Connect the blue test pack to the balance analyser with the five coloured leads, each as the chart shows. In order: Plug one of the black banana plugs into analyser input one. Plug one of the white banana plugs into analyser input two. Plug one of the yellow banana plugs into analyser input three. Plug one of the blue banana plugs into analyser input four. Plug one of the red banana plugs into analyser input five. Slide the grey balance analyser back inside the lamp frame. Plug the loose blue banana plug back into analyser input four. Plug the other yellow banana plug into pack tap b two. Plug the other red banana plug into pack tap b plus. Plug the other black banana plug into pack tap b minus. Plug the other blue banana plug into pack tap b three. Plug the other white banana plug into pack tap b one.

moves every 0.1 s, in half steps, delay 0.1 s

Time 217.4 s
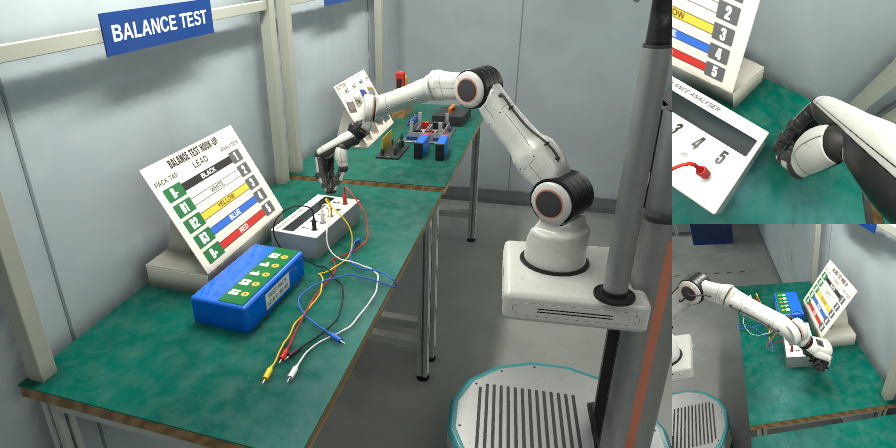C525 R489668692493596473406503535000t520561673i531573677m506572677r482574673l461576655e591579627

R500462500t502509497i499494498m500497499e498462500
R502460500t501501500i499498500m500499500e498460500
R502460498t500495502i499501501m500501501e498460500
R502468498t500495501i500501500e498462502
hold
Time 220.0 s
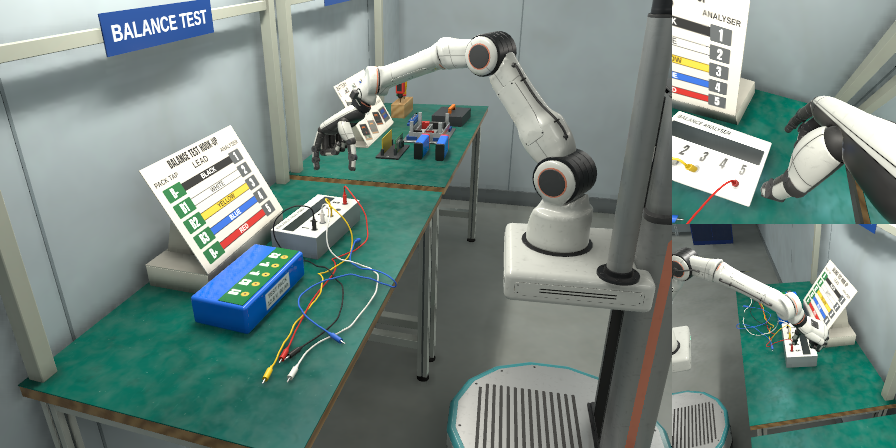C525 R493646682492592463418515555072t522503677i521630678m508562605r486557594l470555584e596558618

R508484422468532479500t500507501i500491501m501500499r500501499l500500499
R507490420468534475500t500500499i500498500m501500500r500501500l500500501
R507496420469536473500t500502500i500496500l500500501
R508500424469536471500t500501499r500500501
R509504428471536468500t500505500i500496500r500499500l500500499
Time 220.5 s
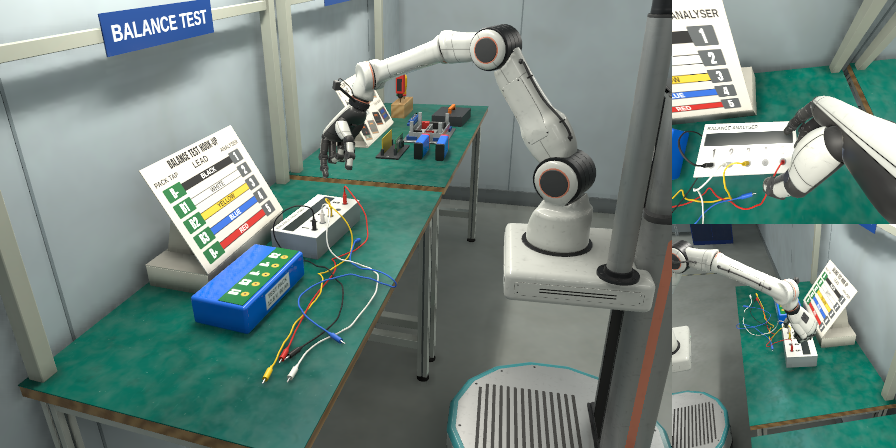C525 R495644660493579440447548570063t521508677i521623678m509562605r486558594l470555585e596554610

R510508434474538466500t501516500i501485500m500500496r500500496l501501497
R510508438478540463500t500502500i500499500m499500500r500500499l501500500
R513508443482540462500i500504500r500500501
R514508449486540462500t499493500
R515508453488542463500t500497500m500500501
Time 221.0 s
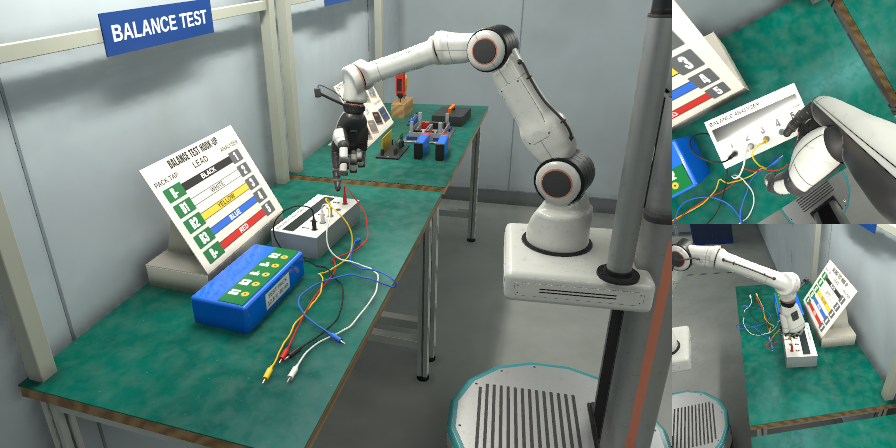C525 R498646644490569429494571570058t521512677i521621678m508562605r486557594l470555585e592555607

R515508457494542462500
R518506461498542462500
R519504465500544464500
R520504471502544465500
R522504472506544465500
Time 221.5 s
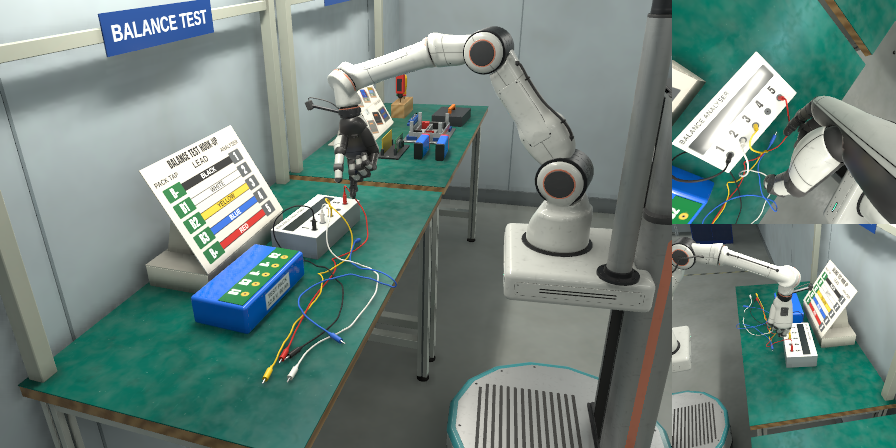C525 R502647635482572434546566559059t521512677i521621678m508562605r486557594l470555585e589555603

R522502474511542466500
R522500476513542468500
R523498480515542469500
R523498482517544469500
R523496482520542471500
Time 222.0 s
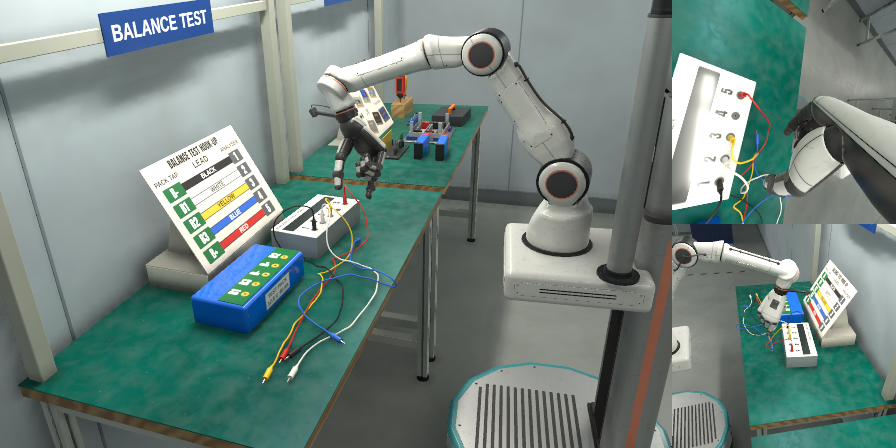C525 R508648630479586453583541538059t521512677i521621678m508562605r486557594l470555585e587555599

R524496484524542472500
R524498484526542473500
R524500486526544473500
R522500486528542475500
R522504486529540477500
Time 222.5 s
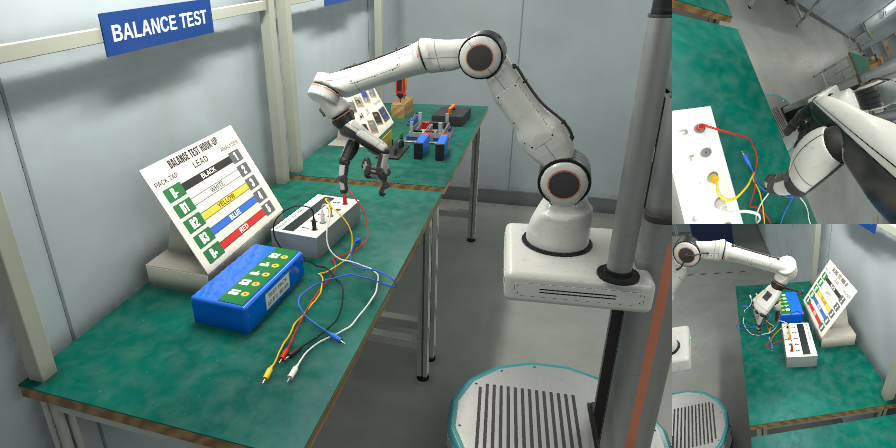C525 R514648628487598483599514507059t521511677i521621678m508562605r486557594l470555585e584556596

R522508486531540479500
R520514489529536481500
R518520489528532485500
R518532489526528488500
R518542489522524488500
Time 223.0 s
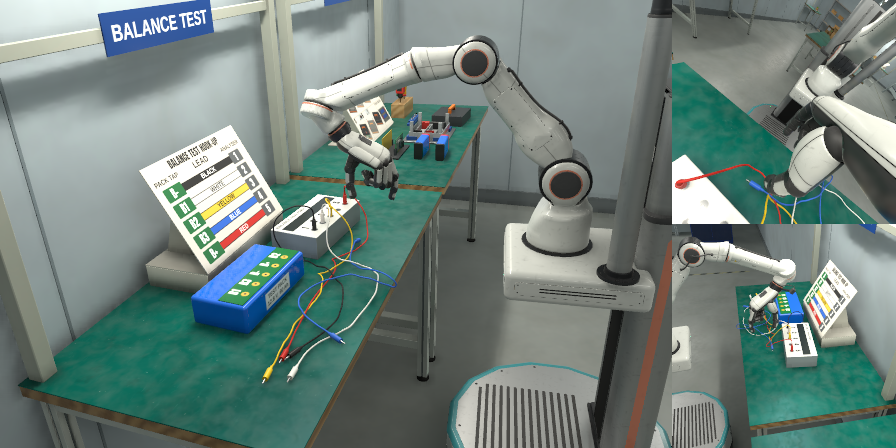C525 R520653626502599512597501476059t521511677i521621678m508562605r486557594l470555585e579559593

R515558492517518491500
R509566492512512496500
R507560495504508499500
R505544495500504502500
R504520497
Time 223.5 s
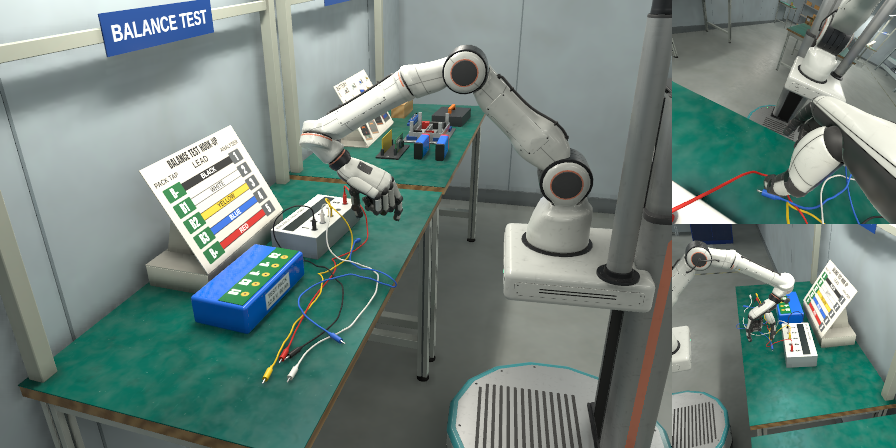C525 R522669625509597522594499465059t521511677i521621678m508562605r486557594l470555585e574564593

hold
R502498500
hold
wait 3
R502498502
R503498504
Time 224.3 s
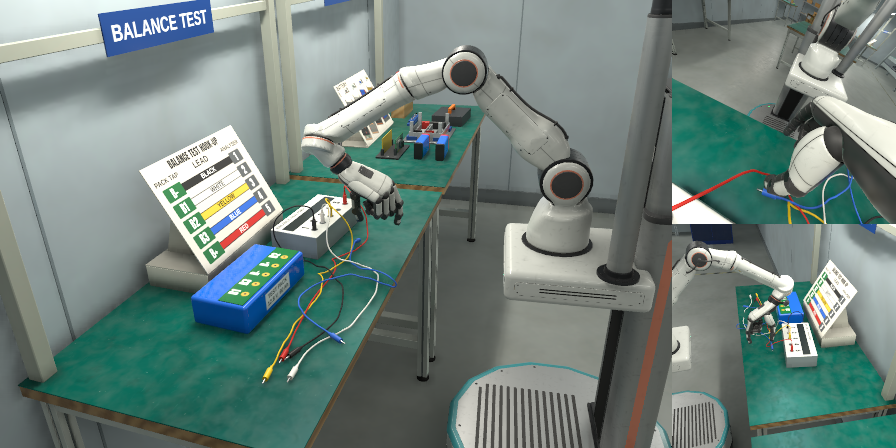C525 R522670625508597521594500465059t521511677i521621678m508562605r486557594l470555585e574564593

hold
hold
hold
R502518500
R504536499
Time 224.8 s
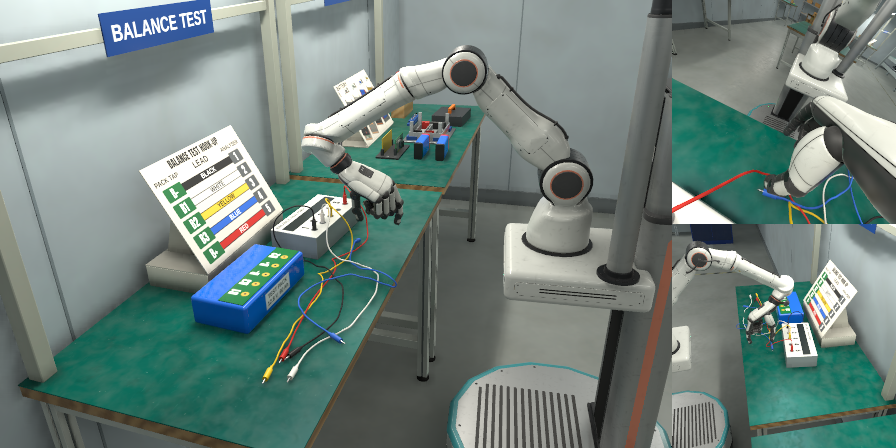C525 R522671625508597521594500465059t521511677i521621678m508562605r486557594l470555585e573564593

R504546499
R504544499
R504536499
R506528497
R515518492
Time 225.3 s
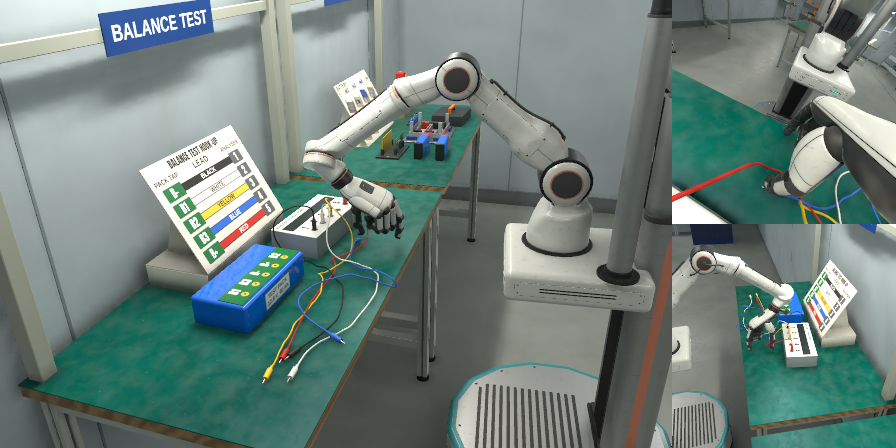C525 R523682625508597521594500465059t522512677i521621678m508562605r486557594l470555585e570568594

R526508488
R536502482
R539502478
R542502473
R544502471
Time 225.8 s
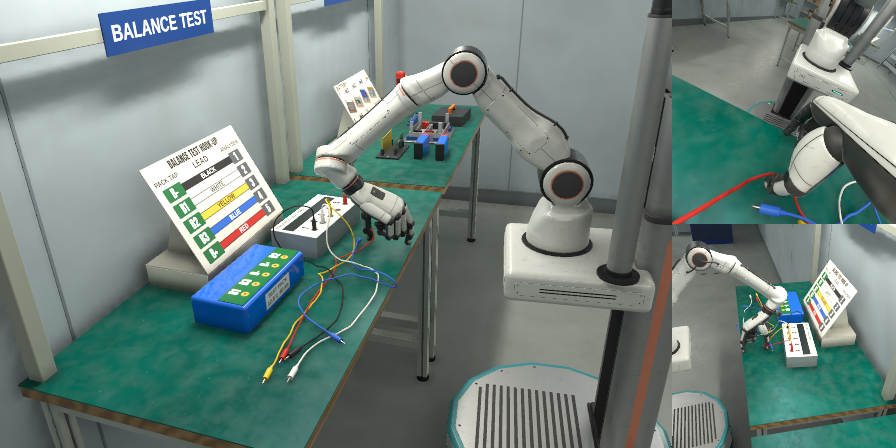C525 R532684620507597521594501465060t522511677i521621678m508562605r486557594l470555585e575563592

R544500473
R544498473t499501500
R544498473
R542498473
R539500476
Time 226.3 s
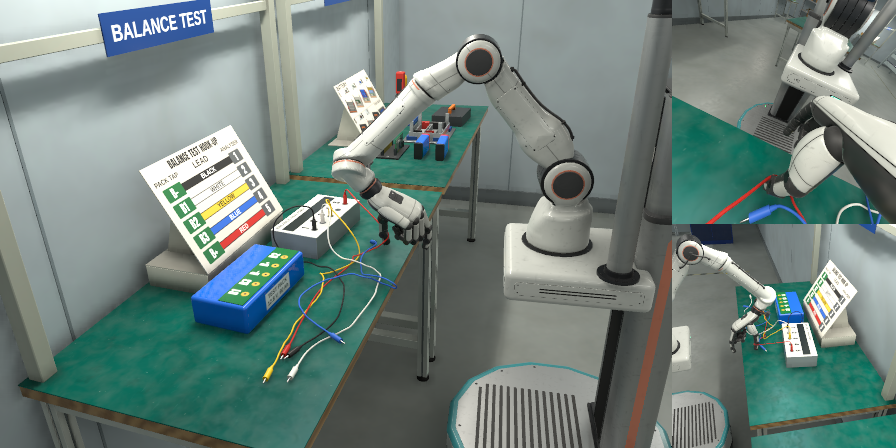C525 R543685612507597522594501465061t522509677i521621678m508562605r486557594l470555585e582556588

R529498481t499503500
R506496497
R484492511t498504500
R467484520t498504500
R459472523t499503500
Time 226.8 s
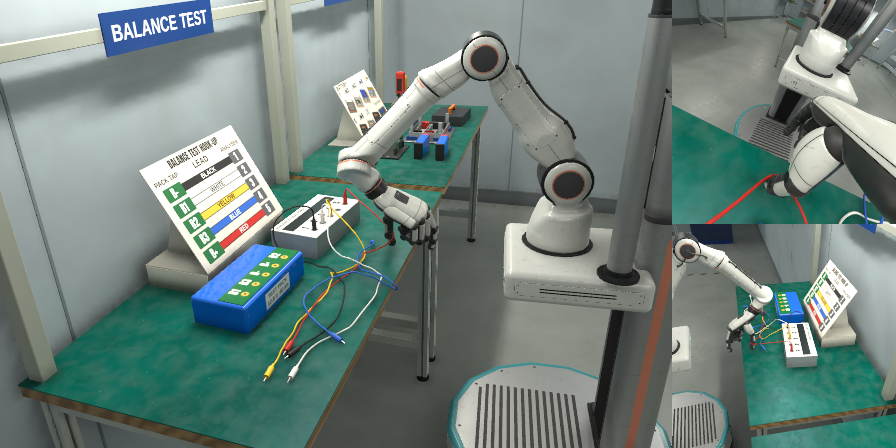C525 R542683612508597521594500465059t520512677i521621678m508562605r486557594l470555585e582556588

R459464521t500501500
R458458519t501499500
R457460521
R453468524
R452480526
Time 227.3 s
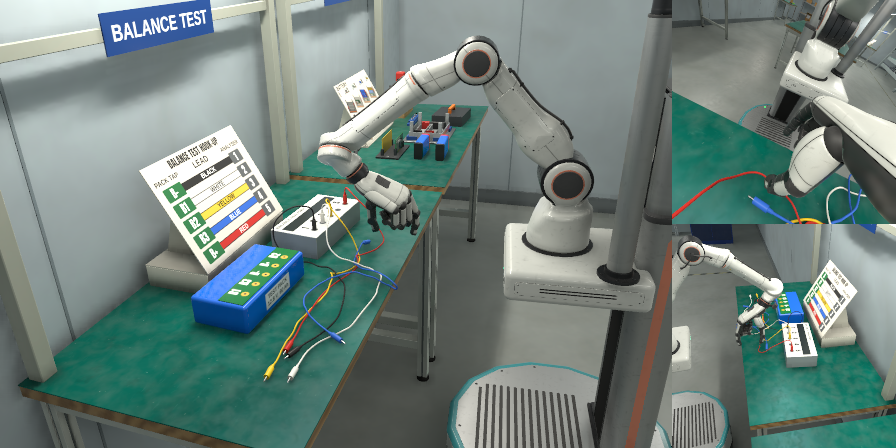C525 R530673618508598520594500465059t521512677i521621678m508562605r486557594l470555585e578559590

R452488528t500499500
R457494525
R467496520
R484498511
R497498505
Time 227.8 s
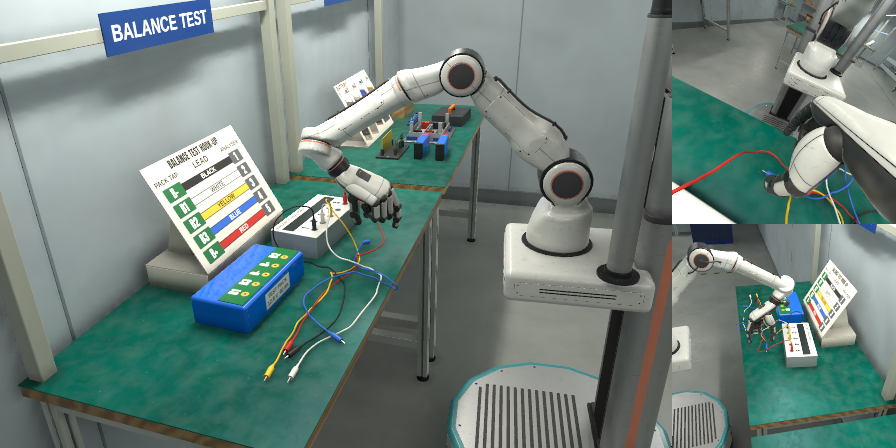C525 R520671623509598520594499465059t521511677i521621678m508562605r486557594l470555585e572566593

hold
hold
hold
R500500500t500503500i500498500
R498504498t501508500i500493500
R495506497t501511495i500489495
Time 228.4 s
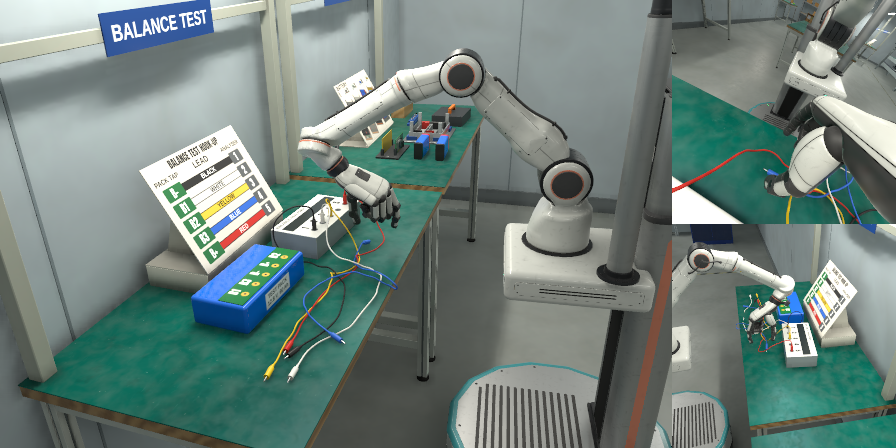C525 R520671623508597521594500465057t521513677i522620678m508562605r486557594l470555585e572566593

R497506496t500512489i500489490
R498504498t500509486i501489482
R498504498i502489483
R498506498t501505489i502490489
R498506498500502500500t502509492i502490497
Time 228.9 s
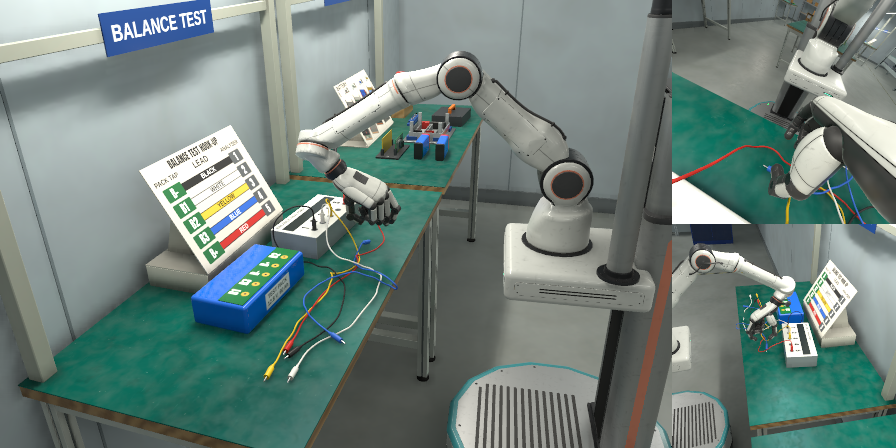C525 R518673623508597521594500465031t522528662i523600658m508562605r486557594l470555585e570567593

R498504498t502512494i501490500
R498504498t501509498i500495500
R497504496i501494499
R495504497t500503500
R496504499t500501500
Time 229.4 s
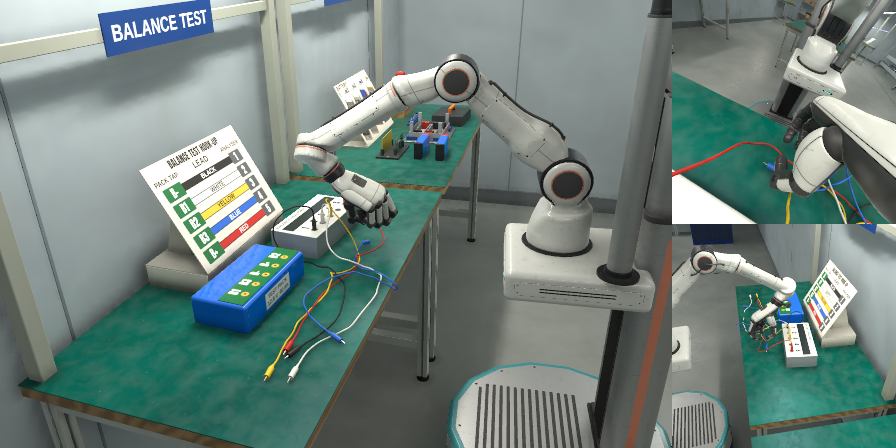C525 R517675622508597521593500464013t524541655i525589657m508562605r486557594l470555585e569569593

R498506498t500502500
R500506498t500503500
R498506498t500499500
R498504498500502502500t501502499i500497499m500500499r500500499l500500499
R498504498t500502500i499500500m500500501r499500500l500500499
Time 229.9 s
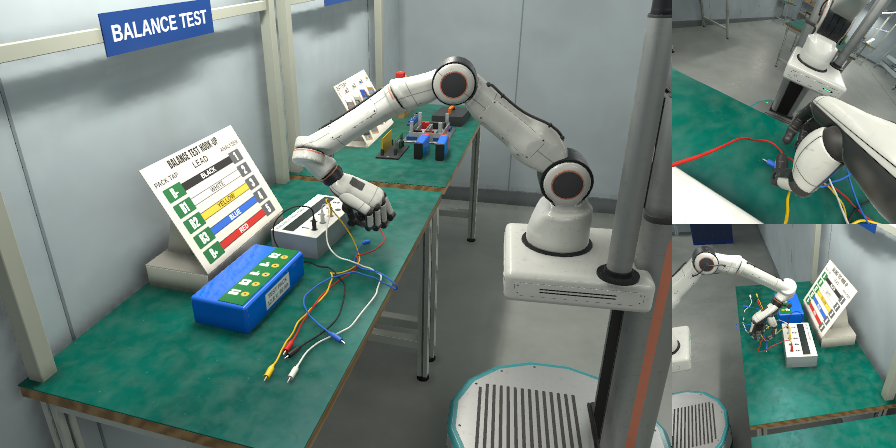C525 R516677621508597521593500464010t524543655i526587656m508562605r486557594l470555585e567570593

R498504498t501503499i500499499m501500500r500500499
R496504499t500505499i500496499m500500497r500501497l500501497
R496504499t500501500i500499500m500501500r500500501l500500501
R498506498t500502500i500498500m500500499r500500499l501500500
R498506498t500499501i500503501m500500503r500500502l501500502
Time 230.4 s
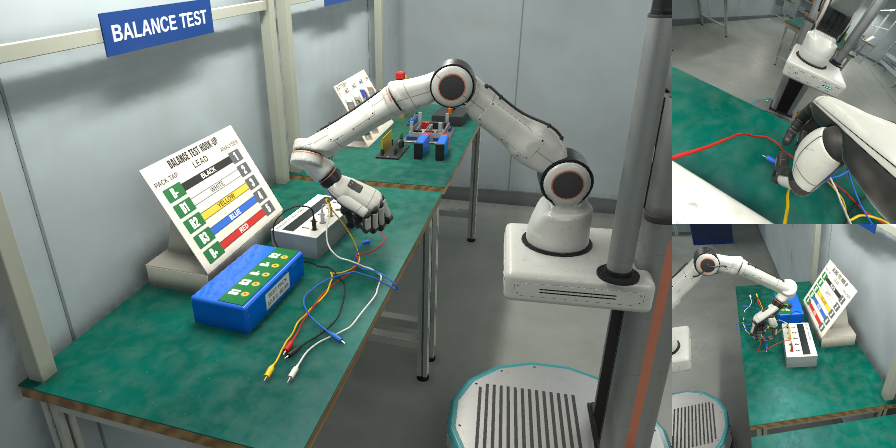C525 R515678621508597521593500463005t525548654i525585656m509562604r486557593l469556584e566572593

R498504498
R497504496l500500501
R497506496500502500500
R498504498
R498504498
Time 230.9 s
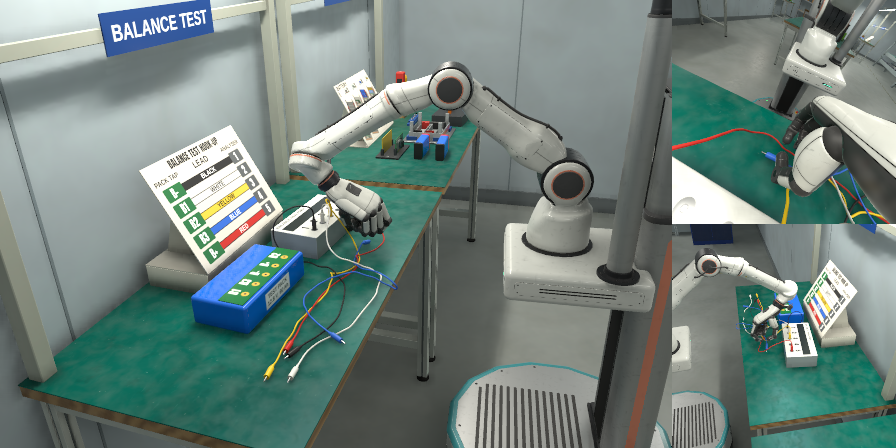C525 R513680620509597521593500462006t525547655i526587656m509561606r486557594l470556585e565573593

R498504498
R498506498
hold
hold
hold
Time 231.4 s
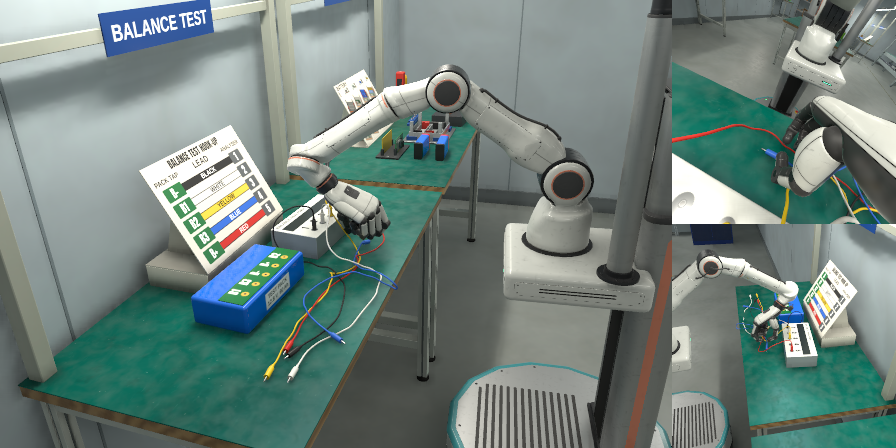C525 R512682620509597521593500462006t525547655i526587656m509561606r486557594l470556585e564574593

hold
hold
hold
hold
R498516502500504500500
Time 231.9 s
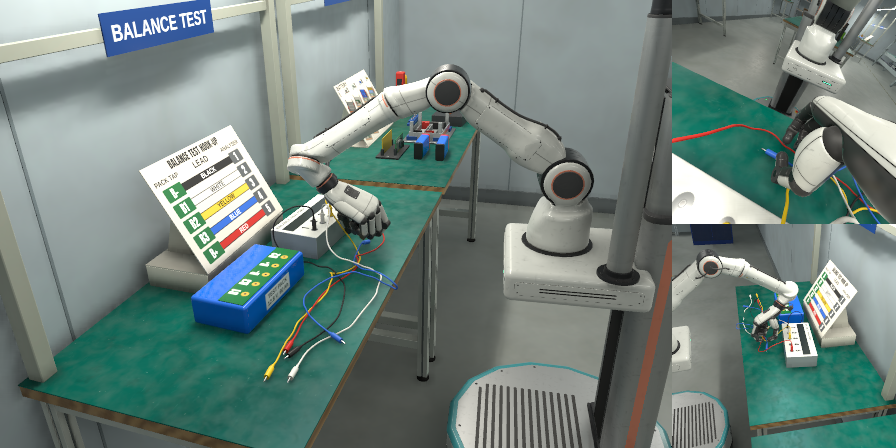C525 R512682620508597521593500462006t525547655i526587656m509561606r486557594l470556585e564574593

R497532505500506500500
R499538504500506500500
R500534502498504502500
R502526502
R502516502
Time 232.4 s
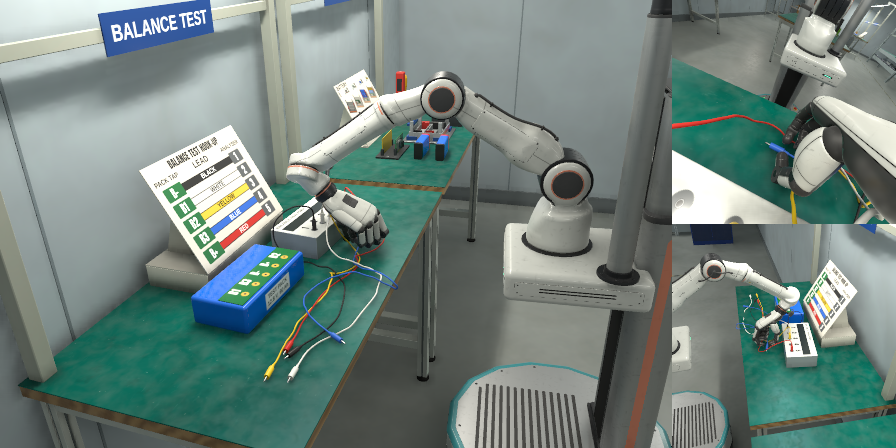C525 R512690620509597520591500458006t525547655i526587656m509561606r486557594l470556585e561579594

R502506502
hold
R502502500
Rt499499501
Rt500502501i500498501
Rt500504501i500496501
R504500499i500495500
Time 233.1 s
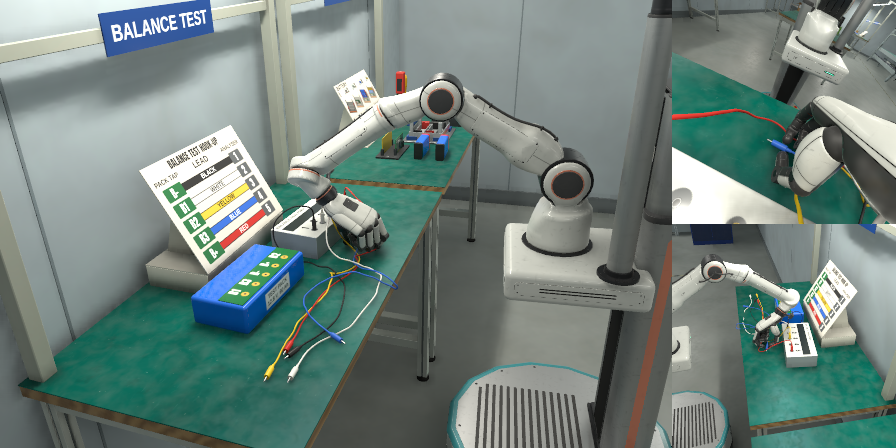C525 R512691620509598520591500459005t525548654i526586657m509561606r486557594l470556585e561579595

Rt499503500i500495500
Rt499503500i500495500
Rt500498500i500499500
R502500500t500502499i501496498m500500498r500500499l501500499
Rt501507497i502492496m500500495r500500496l501500496
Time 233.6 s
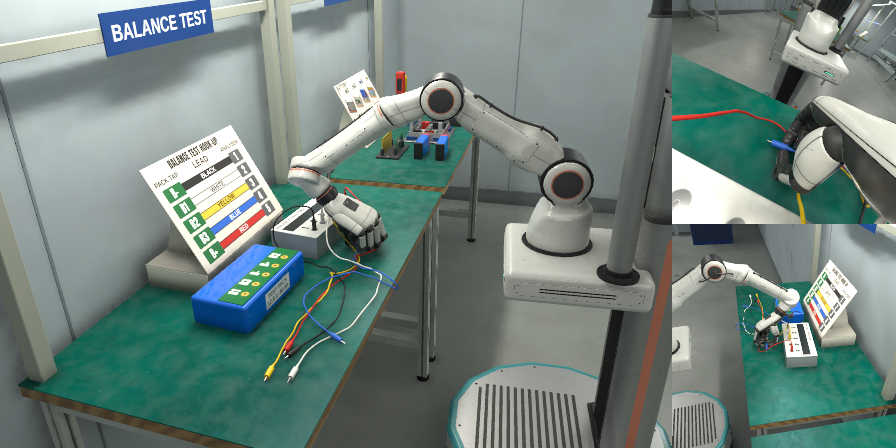C525 R512691620509598520591500459000t525551654i526581657m509561606r486557594l470556585e561579595

Rt501510496i502490495
Rt501506497i501494497m500500495r500500496l501501496
Rt500503499i500496499m500500495r500500496l501501496
Rr500500496
Rm500500496r500501496l500501497
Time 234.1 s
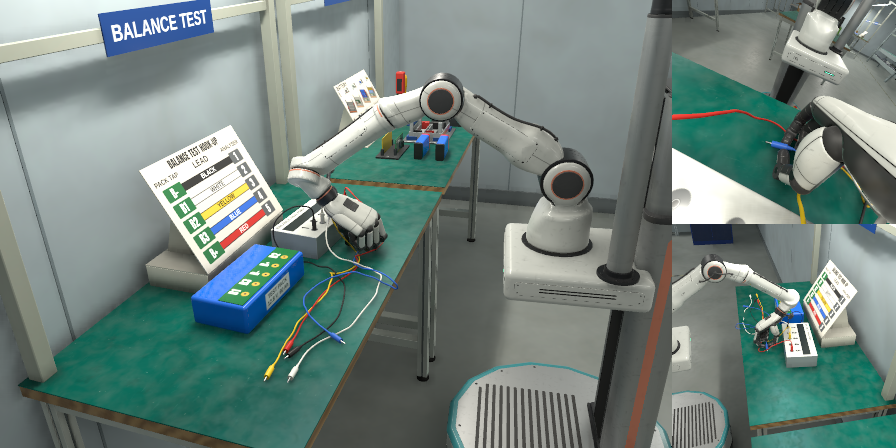C525 R512691620509598520591500459000t524552654i526580656m509562598r486557587l470557579e561579594

R502500502t501504499m500500496r500501496l500501497
hold
Rm500500496r499501496l500501497
R502502500t501505498i501495497m500501497l500501497
Rt501507498i501494497m500501497r499502498
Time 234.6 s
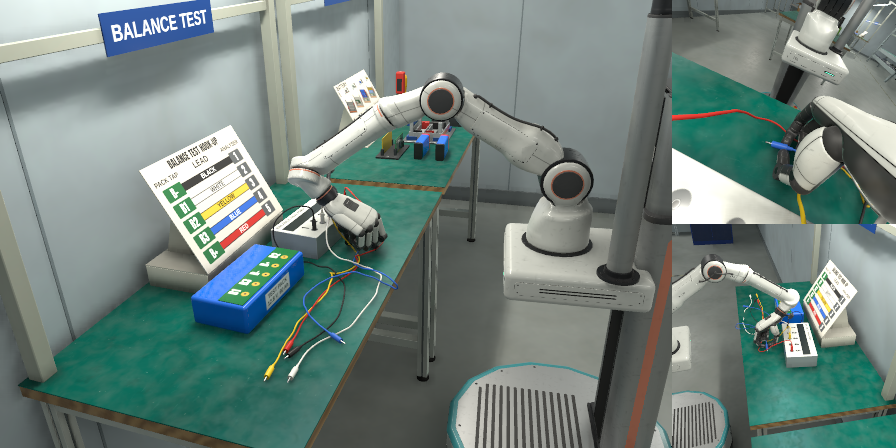C525 R512691620509598520591500459000t524552654i526580656m509562592r486558582l469558574e561579595

Rt501508497i501493496m500502498r500502499l500501499
Ri502492496r500502499
Rt501509497i502491496r500502499
R502498502t501511496i502489495
R503484508t502513494i502487493
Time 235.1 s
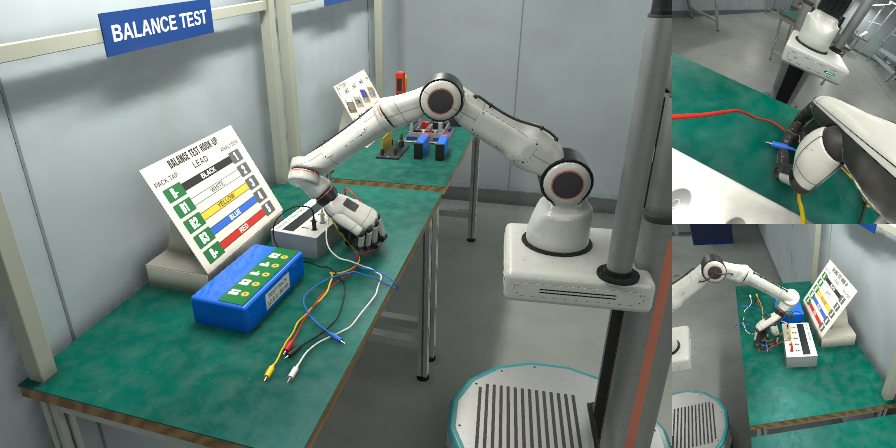C525 R512691620509598520591500459000t524553653i527579656m509564589r486561580l469560572e561579595

R506464513t502512495i502488494
R507444521t502508497i502492496r500501499l500500499
R510432525496502503500t501506498i501493497
R513420528489508508500t501508497i501492496
R519410529482512511500t502510496i502490495r499500500l501500500
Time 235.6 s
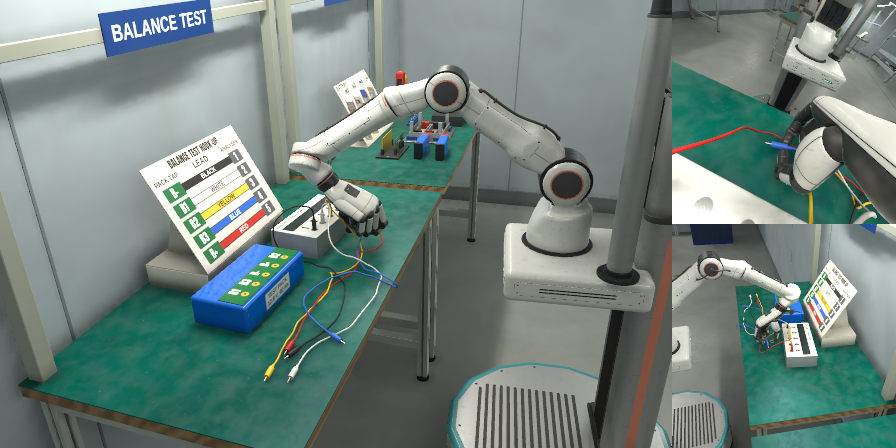C525 R513679625507598518591501458000t524553654i526579656m509564589r486562579l468560572e568571597

R518410525476516516500t502511495i502489494
R515416520473518521500t502513494i502488493
R513418518470518525500t502514494i502486493
R511418516468518529500
R506422513467518532500
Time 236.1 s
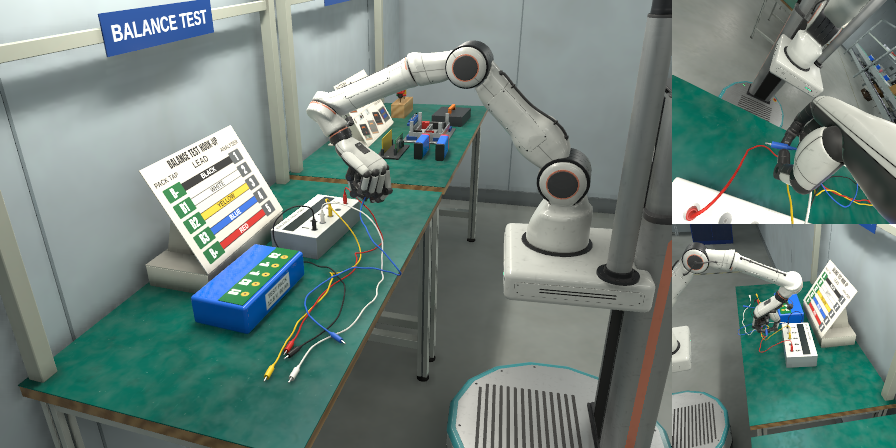C525 R516655630488599494582507444000t523553653i526579656m509564589r485562579l469560572e583559603

R500430510463518534500
R489444510461518537500
R481456509462518539500
R473470510462518539500
R466480514462518539500
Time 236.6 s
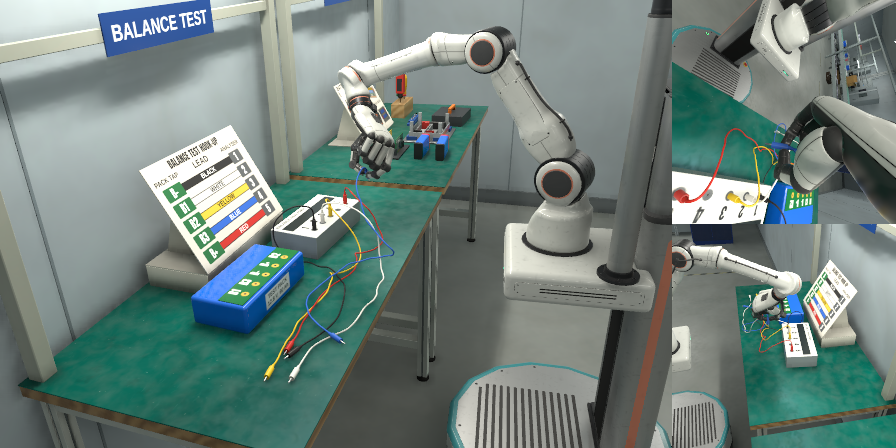C525 R511638631453582467568510428000t523553654i526579656m509564589r485562579l469560572e594556610

R462492518464518538500
R459498525464520538500
R463500534467522536500
R466500540473522533500
R472498541477522532500
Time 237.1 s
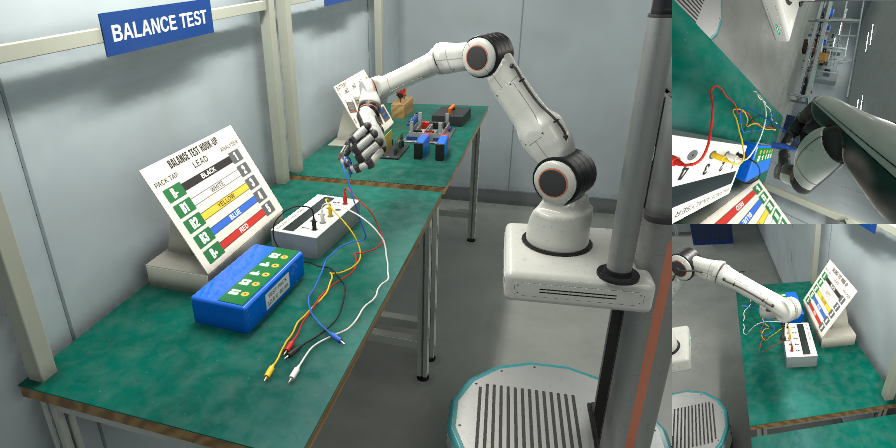C525 R499635638424549457552504414000t523553654i526579656m509564589r485562579l469560572e593562622

R476498542480522529500
R483498543484520525500
R488500538487518520500
R494502523492512513500
hold
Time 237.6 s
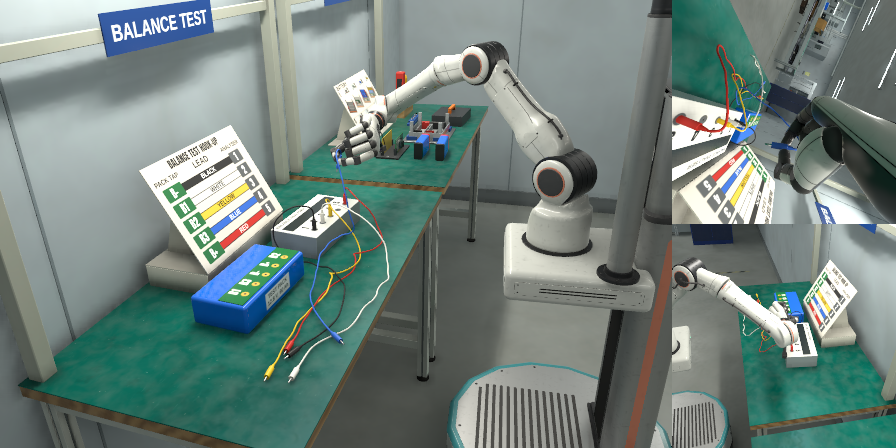C525 R493633650409524465536500407000t523553654i526579656m509564589r485562579l469560572e594567629

hold
Rt503509496i502490495
Rt502505498i501494497m500500499
R502498498
hold
